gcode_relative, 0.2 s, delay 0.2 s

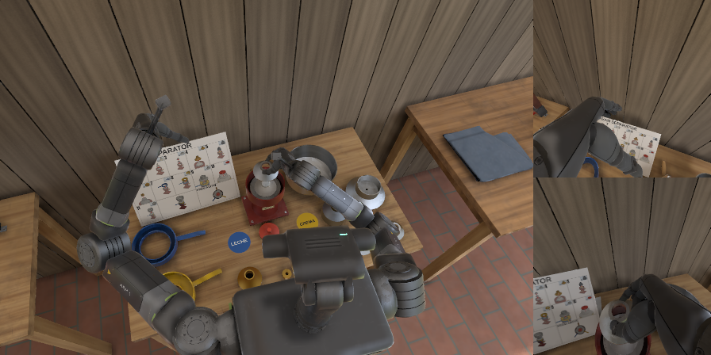R 546 -46 1046, 28 58 -77, 90 -43 1, 23, tips 15 20 124, 15 70 125, 6 45 63, -10 43 56, -22 42 51. L 521 232 1336, 41 -49 -77, -76 -64 0, 96, tips 15 12 123, 21 -106 124, 4 -106 125, -13 -107 122, -28 -104 102. Base. Camera -122 126 2040, 52 -13 -84, -23 -97 1

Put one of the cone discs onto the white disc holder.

T1 G91 G1 X-0.3 Y-0.2 Z-25.1 A0.0 B0.0 C0.0 S7.7
